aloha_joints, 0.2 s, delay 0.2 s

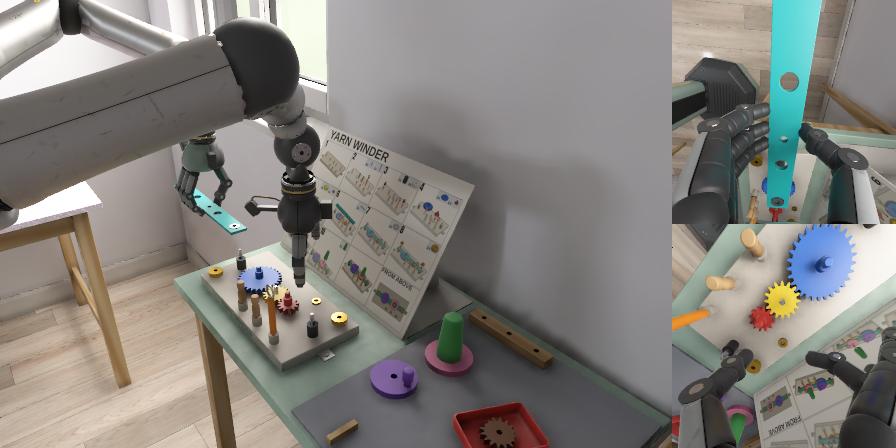R joints 106 9 -119 84 -65 19 106, 569 -37 904, 0 1 -100, 51 86 1, 57, tips 0 -45 143, 23 102 129, 0 30 131, -23 99 133. L joints 114 47 -125 108 -71 13 -26, 495 286 915, -5 0 -100, 99 11 -5, 30, tips 0 25 145, 23 -23 146, 0 -23 146, -23 -23 146. Torso joints 716. Base. Camera 215 -770 1422, 45 76 -47, 86 -51 -1
[1.991, 0.821, -2.177, 1.884, -1.235, 0.223, -0.452, 0.24, 0.000, 0.025, 0.145, 0.023, -0.023, 0.146, 0.000, -0.023, 0.146, -0.023, -0.023, 0.146, 1.857, 0.155, -2.082, 1.461, -1.126, 0.330, 1.848, 0.46, 0.000, -0.045, 0.143, 0.023, 0.102, 0.129, 0.000, 0.030, 0.131, -0.023, 0.099, 0.133, 0.716, 0.000, 0.000, 0.000]

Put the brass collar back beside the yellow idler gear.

[1.993, 0.821, -2.176, 1.885, -1.237, 0.224, -0.453, 0.12, 0.000, -0.001, 0.134, 0.023, -0.011, 0.143, 0.000, -0.009, 0.141, -0.023, -0.010, 0.142, 1.889, 0.138, -2.163, 1.443, -1.056, 0.381, 1.611, 0.27, 0.000, -0.029, 0.129, 0.023, 0.102, 0.129, 0.000, 0.021, 0.131, -0.023, 0.102, 0.129, 0.715, 0.000, 0.000, 0.000]
